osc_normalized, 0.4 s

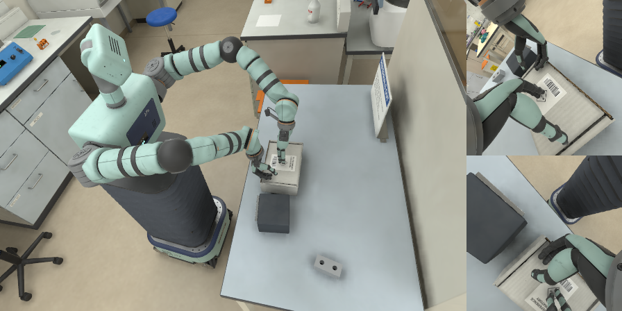R 566 26 887, 76 7 -64, -64 -5 -77, 21, tips 13 22 104, 18 57 105, 3 55 105. L 582 150 888, -1 24 -97, -7 97 24, 81, tips 13 8 104, 18 -87 105, 2 -88 105. Base. Camera 735 -526 1762, -31 55 -78, 94 31 -16

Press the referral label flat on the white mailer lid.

[0.000, 0.000, 0.000, 0.000, 0.000, 0.000, 0.42, 0.000, 0.000, 0.000, 0.000, 0.000, 0.000, 0.000, 0.008, 0.001, -0.270, -0.090, -0.005, 0.006, -0.003, -0.011, -1.00, 0.000, 0.000, 0.000, 0.000, 0.000, 0.000, 0.006, 0.010, -0.002, 0.000, 0.000, 0.000]
